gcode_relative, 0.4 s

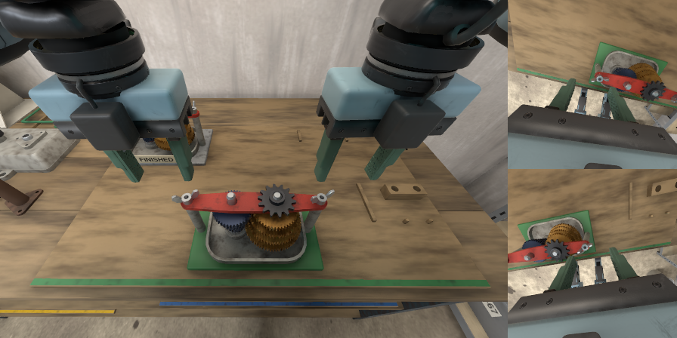R 387 -125 203, 0 0 -100, 4 -100 0, 60. L 387 123 202, 0 1 -100, 3 -100 -1, 58. Base. Head 0 49. Camera 221 0 395, 66 0 -75, 0 -100 0

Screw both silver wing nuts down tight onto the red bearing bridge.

T1 G91 G1 X0.8 Y-20.2 Z21.8 A0.0 B0.0 C0.0 S60.1
T2 G91 G1 X1.0 Y19.4 Z22.4
